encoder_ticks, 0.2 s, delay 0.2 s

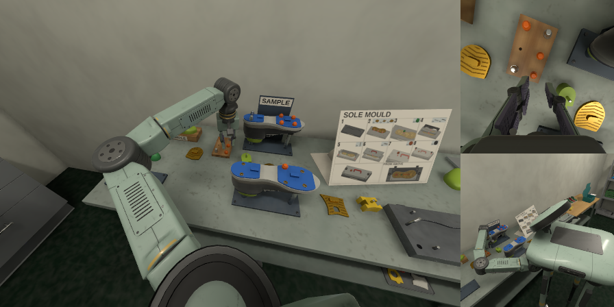R joints -36 95 80 97 88 97 123, 756 -116 893, 8 -2 -100, -7 -100 1, 30. Torso joints 619. Base. Head -12 45. Camera 236 -17 1351, 69 -15 -71, -21 -98 0
1637,3125,2953,3148,3045,3147,3447,30,619,0,0,2048,1912,2559

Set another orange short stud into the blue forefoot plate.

1660,3106,2984,3084,3038,3155,3443,30,619,0,0,2048,1911,2559
